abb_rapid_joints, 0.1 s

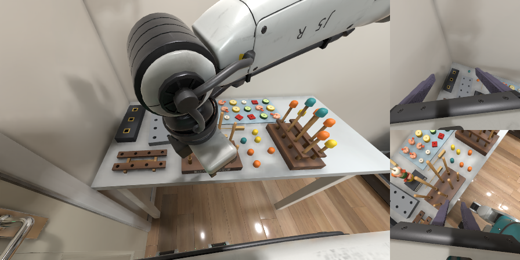R joints 124 13 -97 121 -70 91 -11, 316 -65 169, 22 -24 -95, -90 -42 -10, 37. L joints 142 0 -125 37 117 -94 50, 611 156 483, 52 25 -82, 42 -91 0, 128. Torso joints 351. Camera 149 -9 459, 67 -8 -74, -11 -99 0
T_ROB_R: MoveAbsJ [124.1,12.8,-97.4,121.4,-69.6,91.0,-10.7], vmax, fine, tool0;
T_ROB_R: g_MoveTo 36.6;
T_ROB_L: MoveAbsJ [142.3,0.4,-124.9,37.4,117.0,-93.9,50.4], vmax, fine, tool0;
T_ROB_L: g_MoveTo 128.0;
Set_torso [351.3];

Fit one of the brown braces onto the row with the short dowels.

T_ROB_R: MoveAbsJ [120.4,9.0,-98.3,112.2,-69.8,88.5,-8.2], vmax, fine, tool0;
T_ROB_L: MoveAbsJ [142.3,0.4,-124.9,37.5,117.1,-93.9,50.4], vmax, fine, tool0;
